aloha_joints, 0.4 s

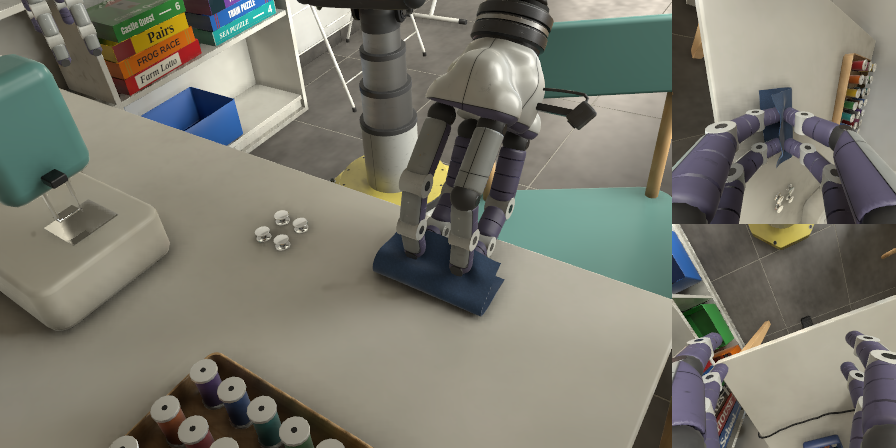R joints 128 51 -106 102 114 -97 -8, 649 -398 134, 0 0 -100, 53 85 0, 202, tips 29 -117 235, 29 116 235, -29 116 235, -29 -116 235. L joints 123 55 -120 96 -96 48 35, 931 472 42, 63 -11 -77, 75 -13 64, 0, tips 29 10 235, 29 -15 235, -29 -13 235, -29 12 235. Torso joints 348. Camera 1421 633 516, -66 -41 -64, -43 89 -13
[2.144, 0.963, -2.103, 1.683, -1.673, 0.841, 0.614, 0.00, 0.029, 0.010, 0.235, 0.029, -0.015, 0.235, -0.029, -0.013, 0.235, -0.029, 0.012, 0.235, 2.236, 0.895, -1.844, 1.789, 1.983, -1.700, -0.142, 1.00, 0.029, -0.117, 0.235, 0.029, 0.116, 0.235, -0.029, 0.116, 0.235, -0.029, -0.116, 0.235, 0.348]

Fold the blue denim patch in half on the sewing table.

[2.158, 0.979, -2.097, 1.701, -1.671, 0.859, 0.612, 0.15, 0.029, 0.028, 0.234, 0.029, -0.027, 0.234, -0.029, -0.028, 0.234, -0.029, 0.027, 0.234, 2.236, 0.895, -1.844, 1.789, 1.983, -1.700, -0.141, 1.00, 0.029, -0.117, 0.235, 0.029, 0.116, 0.235, -0.029, 0.116, 0.235, -0.029, -0.116, 0.235, 0.348]
